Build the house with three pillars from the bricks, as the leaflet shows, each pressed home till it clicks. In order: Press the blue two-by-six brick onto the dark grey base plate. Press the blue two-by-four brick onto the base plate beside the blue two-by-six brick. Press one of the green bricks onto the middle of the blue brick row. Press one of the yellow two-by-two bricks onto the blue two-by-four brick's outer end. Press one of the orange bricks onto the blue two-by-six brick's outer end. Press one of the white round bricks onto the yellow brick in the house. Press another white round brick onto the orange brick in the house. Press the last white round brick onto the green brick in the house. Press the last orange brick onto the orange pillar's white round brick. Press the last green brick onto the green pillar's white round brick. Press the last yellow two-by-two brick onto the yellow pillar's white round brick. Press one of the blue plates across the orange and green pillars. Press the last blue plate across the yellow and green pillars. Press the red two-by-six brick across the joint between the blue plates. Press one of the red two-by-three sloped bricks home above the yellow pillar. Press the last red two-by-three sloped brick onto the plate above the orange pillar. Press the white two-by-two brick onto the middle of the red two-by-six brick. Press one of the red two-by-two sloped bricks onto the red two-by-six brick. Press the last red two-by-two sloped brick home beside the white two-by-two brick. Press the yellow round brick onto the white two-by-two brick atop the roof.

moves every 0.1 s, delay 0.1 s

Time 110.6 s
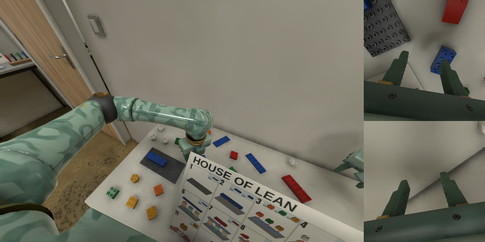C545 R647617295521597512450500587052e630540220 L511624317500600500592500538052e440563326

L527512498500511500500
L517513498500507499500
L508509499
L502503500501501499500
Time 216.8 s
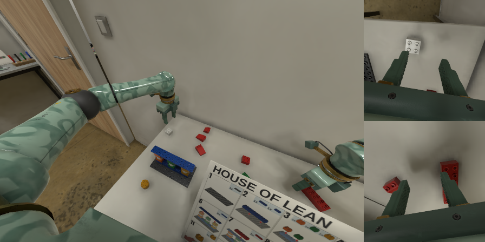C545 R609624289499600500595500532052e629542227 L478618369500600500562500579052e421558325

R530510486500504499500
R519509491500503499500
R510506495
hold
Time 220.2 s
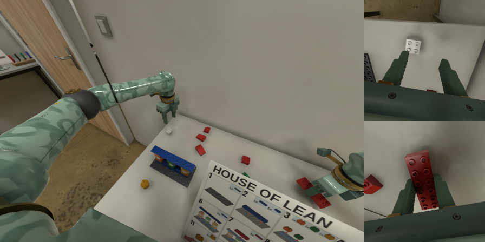C545 R615628287500600500596500529031e630543222 L478618369500600500562500579052e421558325

R456481520499493501500
R453486521499492501500
R452489521500492501500e489493536
R450490521500491500500
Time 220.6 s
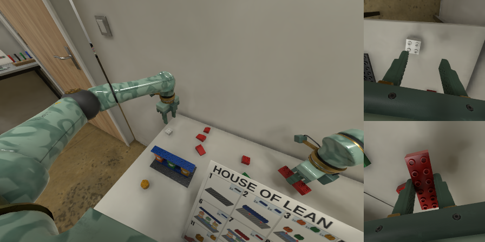C545 R597620295500600499592500539031e628541233 L478618369500600500562500579052e421558325

R450491521500491500500
R450492520501490501500
R450491519501490501500
R450491516500490500500
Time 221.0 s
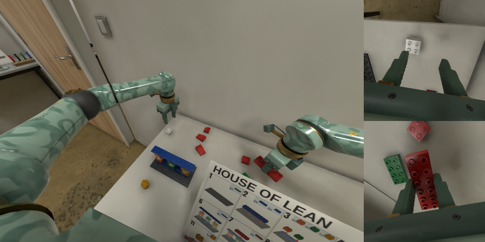C545 R575617304500600500585500552031e621539250 L478619369500600500562500579052e422558325

R448492514500490500500
R448492512500490501500
R448491510500490501500
R448491508500489501500
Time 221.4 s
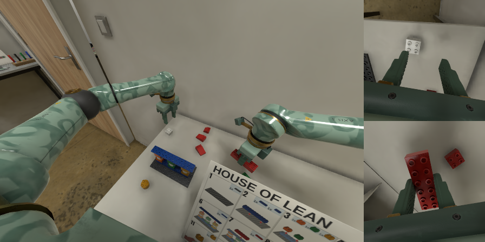C545 R553613310500600499577501564031e609538266 L478618369500600500562500579052e422558325

R447492507501490500500
R447492505501490500500
R447491503500490501500
R446491501500490501500
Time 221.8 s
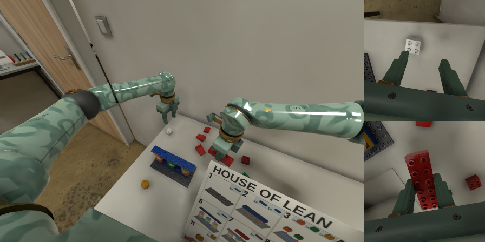C545 R531610313501600499566500575031e594537278 L478618369500600500562500579052e422558325

R447492500501491500500
R447493500501492500500
R447494499500492501500
R451495499500492501500
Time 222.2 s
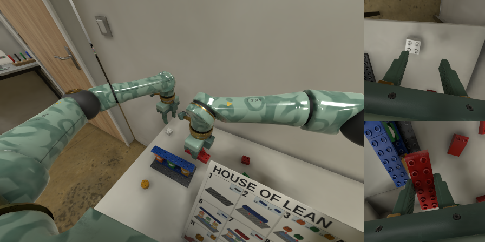C545 R508607313501600499556500583031e575536286 L478618369500600500562500579052e422558325

R456497499501494500500
R464500499501495500500
R472502500500496501500
R481505500
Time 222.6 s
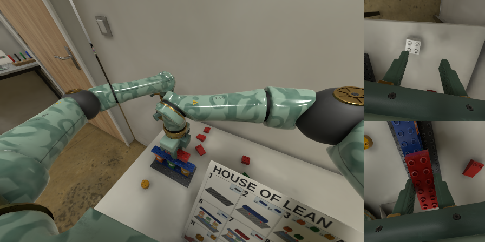C545 R490607312501600499548501588031e558536289 L478618369500600500562500579052e422558325

R489506500501499500500
R496504500501499500500
R499501499
hold
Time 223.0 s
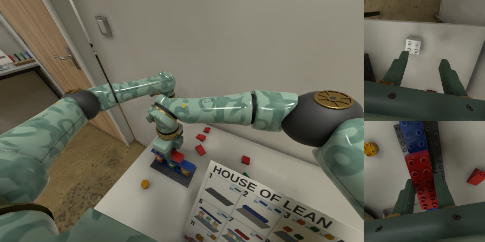C545 R486609312500600499546501589031e552538290 L478618369500600500562500579052e422558325

hold
R501504500
R501508499
R500507499
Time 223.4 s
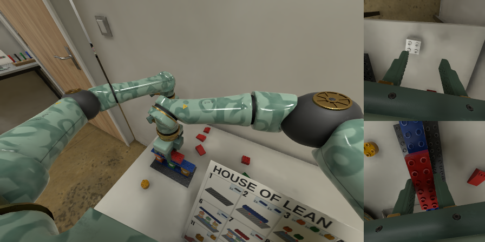C545 R486610312500600499546501589031e552538290 L478618369500600500562500579052e422558325

R500504499
R500503500
R500502500
R500502499
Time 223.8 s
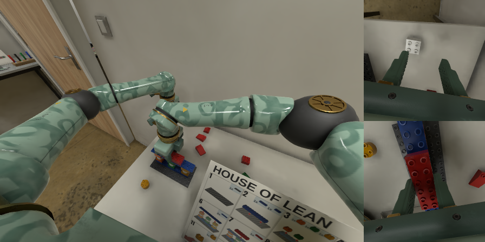C545 R486612312500600499546501589031e552540290 L478618369500600500562500579052e422558325

R500503499
R500505499
R500508499
R500511499
R500514499
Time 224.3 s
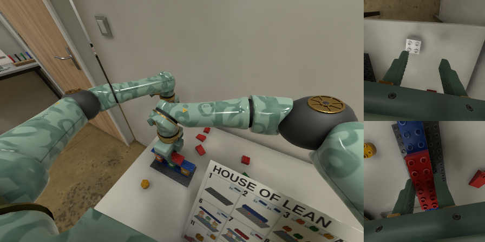C545 R486612313500600500546500589031e552540290 L478618369500600500562500579052e422558325

R500514499
hold
hold
R500515499
R500517499
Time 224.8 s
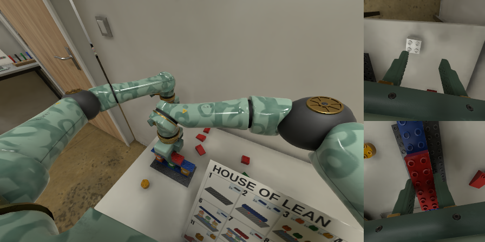C545 R486613313500600500546500589031e552541290 L478618369500600500562500579052e422558325

hold
hold
R500507499
R500500500
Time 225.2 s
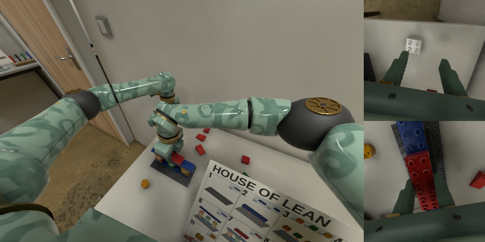C545 R486613313500600500546500589031e552541290 L478618369500600500562500579052e422558326

R500499500
R500499499499500500521
hold
hold
